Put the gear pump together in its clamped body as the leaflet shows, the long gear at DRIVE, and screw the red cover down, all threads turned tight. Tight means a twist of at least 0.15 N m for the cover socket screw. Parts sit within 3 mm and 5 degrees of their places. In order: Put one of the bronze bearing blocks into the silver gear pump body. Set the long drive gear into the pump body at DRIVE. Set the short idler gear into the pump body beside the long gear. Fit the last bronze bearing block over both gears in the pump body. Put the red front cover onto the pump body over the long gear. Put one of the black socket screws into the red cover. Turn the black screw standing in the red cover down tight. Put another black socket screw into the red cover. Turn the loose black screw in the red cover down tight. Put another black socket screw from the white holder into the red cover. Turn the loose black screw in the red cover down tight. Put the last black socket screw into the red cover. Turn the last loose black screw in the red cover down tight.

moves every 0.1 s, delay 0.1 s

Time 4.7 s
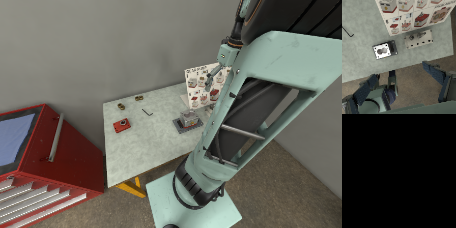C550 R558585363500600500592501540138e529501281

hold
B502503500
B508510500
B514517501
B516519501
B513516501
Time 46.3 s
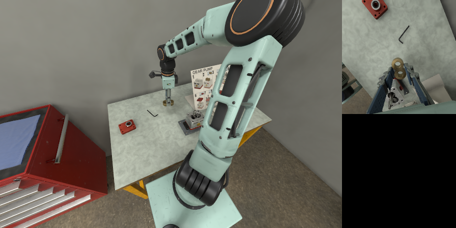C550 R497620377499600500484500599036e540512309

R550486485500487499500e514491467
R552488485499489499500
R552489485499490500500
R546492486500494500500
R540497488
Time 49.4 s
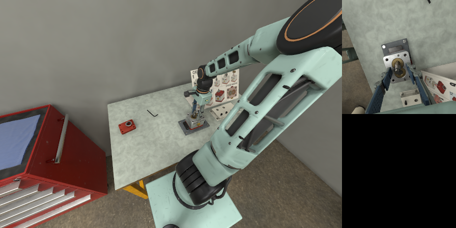C550 R539637364499600500459500591048e558513298

hold
R500493500
R499483500
R495469499e490490484
R488460499e484487481
R475458499500499500500e477486483
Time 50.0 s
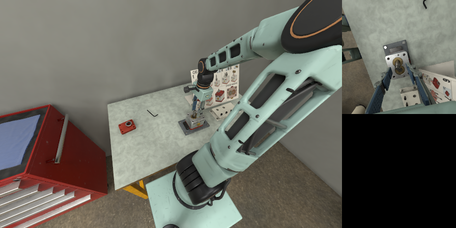C550 R537627364499600500459500591048e555510293

R463463498500498500500e474488488
R454474497499498500500
R448484497499498500540
R445493497500498500540
R445499497500498501540
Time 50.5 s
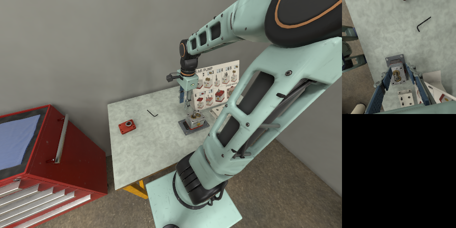C550 R515612363500600500456500590051e542504288

R444504496500498501540
R446507497500498501540
R445510497500497501527
R446513497
R447516497500498501500
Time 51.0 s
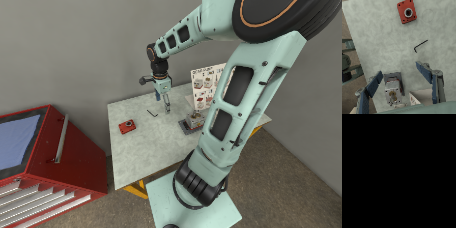C550 R485615361500600499452500588108e536506299

R446517497500497501500
R447518497
R447520496500498500500
R450522496501498500500e473520532
R450524497501498501500
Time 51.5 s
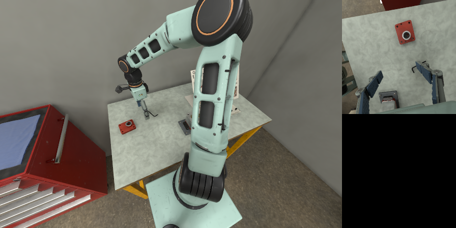C550 R456625359501600499449502586108e524514317

R451526497500498501500
R452527497500498501500
R456529497
R461530497501499501500
R472529499
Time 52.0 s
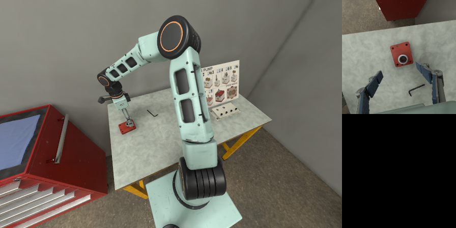C550 R431640357501600498447502585108e505528332

R482526499
R493519500
R498512500
hold
hold
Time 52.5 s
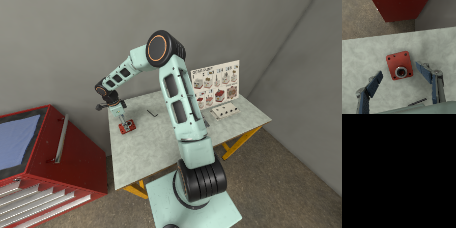C550 R424651356500600499447501585108e496536336

hold
R500500500
R500501500
R501505501
R501510502500501500500
R501515503
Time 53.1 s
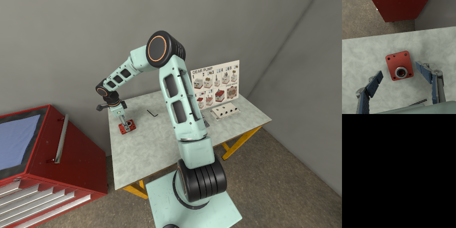C550 R424653357500600499447501585108e496536336

R501517503500501500500
R501514502
R500509500
R500504500
hold
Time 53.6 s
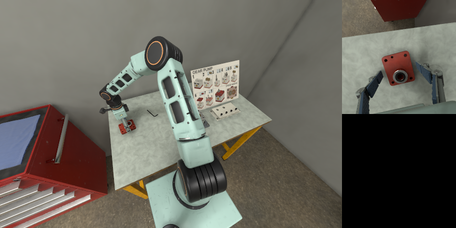C550 R424660357500600499448501585108e494539339

hold
R500500500500500500460
R500500500500500500460
R500500500500500500460
R500500500500500500460
R500500500500500500460
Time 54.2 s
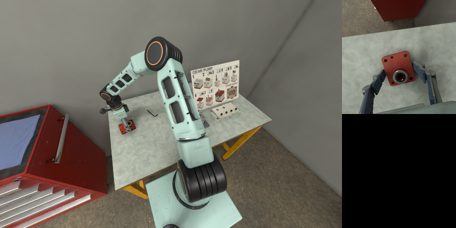C550 R424660358500600499448501585084e494540339

R500500500500500500490
R500500500500500500490
R500500500500500500490
hold
hold
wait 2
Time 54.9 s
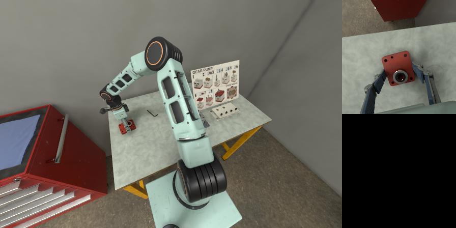C550 R424660358500600499448501585084e494540339

R501493500
R505486500500501500500
R514475501500508500500e517483493
R526469502500515500500
R534466502500522500500
